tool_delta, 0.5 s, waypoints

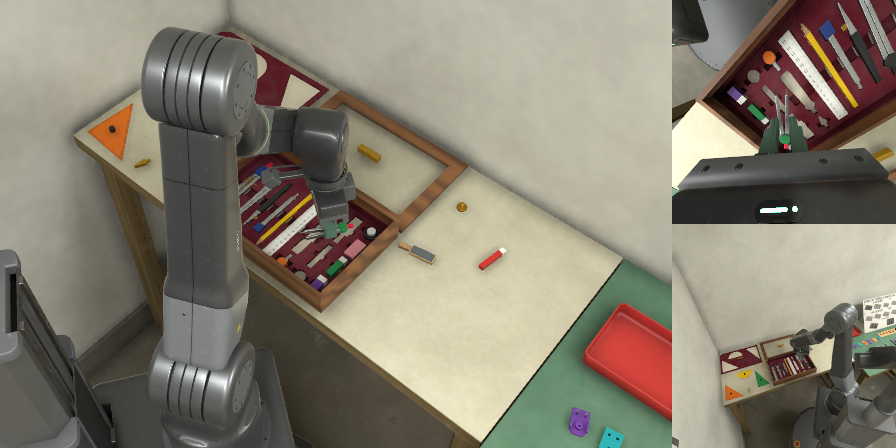R -7 1077 820, 4 100 -1, -23 1 97, 14. Base. Camera 1148, 0 79 61, 100 0 0

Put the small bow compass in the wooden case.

R523530523497499433486 B500500500
